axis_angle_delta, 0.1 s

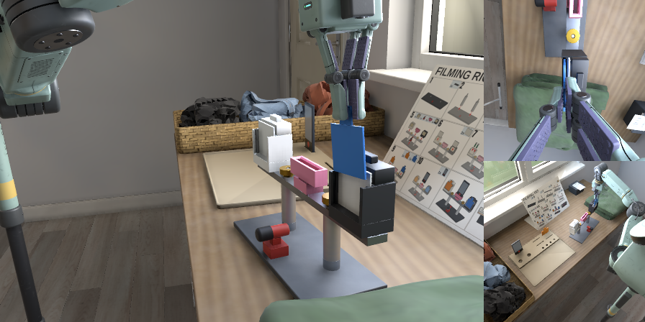R 692 -408 272, 3 -11 -99, 99 16 1, 2. Base. Camera 464 -927 376, 17 94 -29, 98 -19 -5

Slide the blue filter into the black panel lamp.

position: 0.1 0.1 -0.3; gripper: 0.0
base: 0.0 0.0 0.0
